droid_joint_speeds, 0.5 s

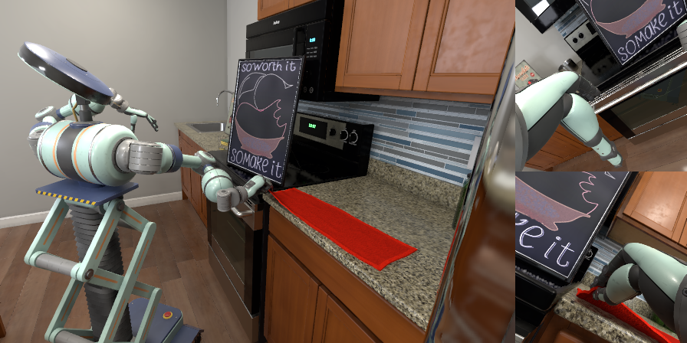R joints 75 0 118 136 34 -108 -92, 343 -581 951, 72 -45 -53, 41 -34 85, 0, tips 15 40 125, 25 49 125, 6 50 127, -10 40 61. L joints 102 54 -70 127 -95 71 -141, 457 108 1116, 13 -11 -99, -76 63 -17, 96, tips 15 12 123, 21 -106 124, 4 -106 125, -13 -107 122. Torso joints 333. Camera -691 -866 1388, 90 29 -32, 32 -95 3

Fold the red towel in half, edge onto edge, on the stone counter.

[0.44, 0.05, -0.29, -0.14, -0.47, 0.52, 0.25, 1.00, 0.001, 0.002, -0.001, -0.001, -0.002, -0.002, -0.001, -0.003, -0.001, 0.000, 0.002, -0.008, 0.00, 0.00, 0.00, 0.00, 0.00, 0.00, 0.00, 0.00, 0.000, 0.000, 0.000, 0.000, 0.000, 0.000, 0.000, 0.000, 0.000, 0.000, 0.000, 0.000, -0.002]
